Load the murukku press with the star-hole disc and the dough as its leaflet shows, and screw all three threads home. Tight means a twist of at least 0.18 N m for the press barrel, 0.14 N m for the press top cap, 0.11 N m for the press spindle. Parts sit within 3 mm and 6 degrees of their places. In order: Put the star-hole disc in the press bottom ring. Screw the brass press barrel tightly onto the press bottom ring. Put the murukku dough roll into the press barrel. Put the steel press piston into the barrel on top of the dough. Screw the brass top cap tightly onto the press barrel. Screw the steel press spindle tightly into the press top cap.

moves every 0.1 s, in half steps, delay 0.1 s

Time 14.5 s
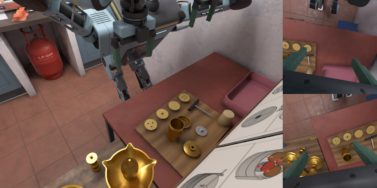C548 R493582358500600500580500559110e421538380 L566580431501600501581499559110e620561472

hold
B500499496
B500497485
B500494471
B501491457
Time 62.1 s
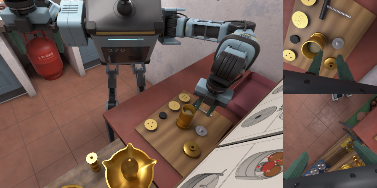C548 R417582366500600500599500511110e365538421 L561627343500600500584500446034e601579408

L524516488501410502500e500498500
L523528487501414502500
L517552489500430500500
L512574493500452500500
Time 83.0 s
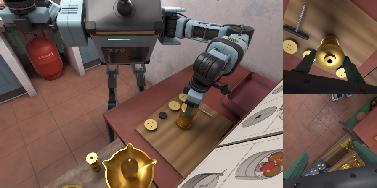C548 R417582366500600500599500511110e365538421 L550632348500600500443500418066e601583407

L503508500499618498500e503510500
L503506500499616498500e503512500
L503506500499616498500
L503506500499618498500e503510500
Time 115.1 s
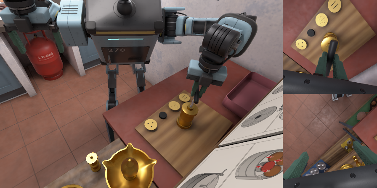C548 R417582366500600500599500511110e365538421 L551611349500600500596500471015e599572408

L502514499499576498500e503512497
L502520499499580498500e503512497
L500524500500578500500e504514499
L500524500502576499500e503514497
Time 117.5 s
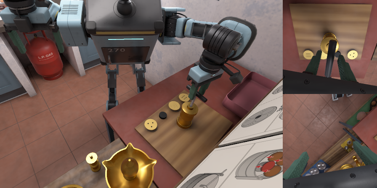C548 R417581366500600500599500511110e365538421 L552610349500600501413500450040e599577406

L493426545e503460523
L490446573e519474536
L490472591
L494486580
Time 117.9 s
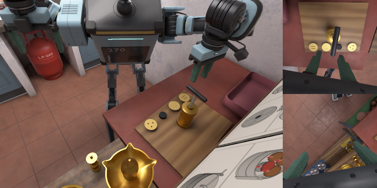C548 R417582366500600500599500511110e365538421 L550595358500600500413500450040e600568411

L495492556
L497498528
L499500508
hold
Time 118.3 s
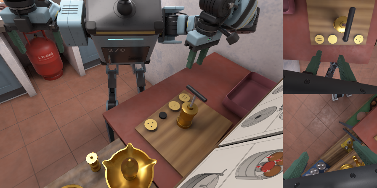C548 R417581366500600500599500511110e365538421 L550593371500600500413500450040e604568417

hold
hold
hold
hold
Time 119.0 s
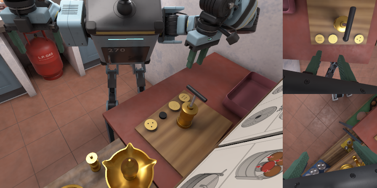C548 R417582366500600500599500511110e365538421 L550593371500600500413500450040e604568417

done
